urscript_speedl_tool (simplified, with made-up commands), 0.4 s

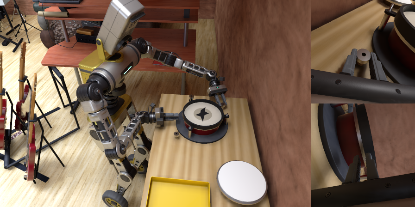R 87 993 1017, 100 0 2, 0 -100 0, 13. L 379 1028 1152, 24 43 -87, -96 0 -27, 27. Base. Camera 1060, -2 66 75, 100 3 0

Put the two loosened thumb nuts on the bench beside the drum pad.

right: speedl(in_tool([0.000, 0.000, 0.000, 0.00, 0.00, 0.00]), a=5)
right: rq_move(225)
left: speedl(in_tool([-0.005, 0.000, 0.002, 0.00, 0.01, 0.00]), a=5)
left: rq_move(153)
set_base([0.000, 0.000, 0.000])
